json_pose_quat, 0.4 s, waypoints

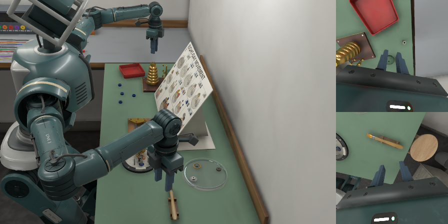R 400 -369 142, 0 0 -100, 56 -83 0, 40. L 395 608 116, 0 -1 -100, 39 92 -1, 22. Base. Camera 329 -1206 935, 7 83 -55, 100 -5 5
{"right": {"position": [0.400, -0.369, 0.142], "rotation": [0.001, -0.956, -0.292, 0.001], "gripper": 0.040}, "left": {"position": [0.395, 0.608, 0.116], "rotation": [0.003, 0.199, 0.980, -0.005], "gripper": 0.022}, "base": [0.000, 0.000, 0.000]}

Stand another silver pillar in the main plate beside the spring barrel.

{"right": {"position": [0.400, -0.369, 0.141]}, "left": {"position": [0.399, 0.658, 0.058], "rotation": [0.005, 0.165, 0.986, -0.001]}}
